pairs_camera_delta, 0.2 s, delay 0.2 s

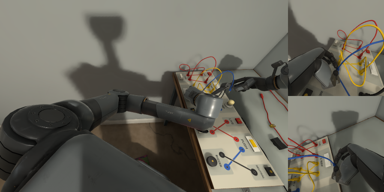R 470 -43 592, -76 38 52, 39 -37 84, 0, tips 17 34 108, 25 55 109, 6 45 63, -14 43 56. L 291 -2 585, 62 20 76, 58 54 -61, 0, tips 16 -34 109, 25 -54 109, 6 -45 64, -14 -43 56. Base. Head 28 52. Camera 1331, -2 -61 -79

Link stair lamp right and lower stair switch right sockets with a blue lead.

R: position x=+0 y=+0 z=+1 thumb thumb_x=+2 thumb_y=+5 thumb_z=-2 index index_x=+0 index_y=-5 index_z=-3 middle middle_x=+0 middle_y=+0 middle_z=+0 ring ring_x=+0 ring_y=+0 ring_z=+0 | L: position x=+0 y=-3 z=-2 rotation rx=-1.3 ry=-2.9 rz=+2.2 grip=+2 thumb thumb_x=+0 thumb_y=+3 thumb_z=+0 index index_x=+0 index_y=-1 index_z=+0 middle middle_x=+0 middle_y=+0 middle_z=+0 ring ring_x=+0 ring_y=+0 ring_z=+0 | base forward=+0 left=+0 turn_left=+0.0
